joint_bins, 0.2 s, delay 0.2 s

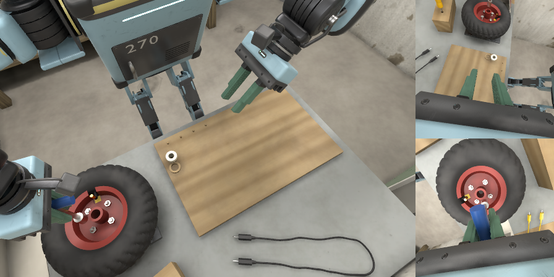R joints 121 66 -82 111 97 -101 -33, 452 -346 179, 1 0 -100, 98 -19 1, 17. L joints 114 43 -73 118 108 -63 -16, 427 38 233, 0 -67 -74, -100 0 0, 30. Torso joints 420. Base. Camera 675 -144 620, -44 21 -87, 48 87 -3

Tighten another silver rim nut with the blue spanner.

123 131 135 134 128 126 51 0 128 128 128 128 128 128 128 69 128 128 128 128
